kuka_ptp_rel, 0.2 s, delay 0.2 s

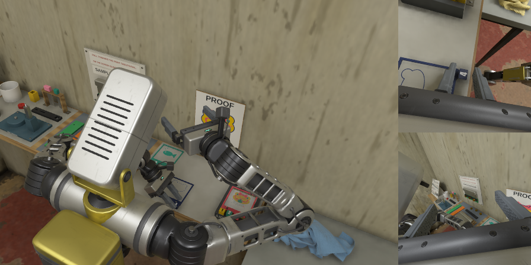R joints 79 40 -4 143 -91 81 45, 276 -90 500, 56 83 -7, 83 -56 -3, 110. L joints 55 40 -78 117 -106 50 -20, 347 -16 34, 1 -68 -73, -100 -2 0, 32. Torso joints 450. Camera -332 -408 1026, 69 32 -64, 45 -89 4

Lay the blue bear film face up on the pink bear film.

L: PTP_REL {A1 -0.25, A2 -0.06, A3 -0.11, A4 -0.23, A5 -0.16, A6 -0.21, A7 -0.21}
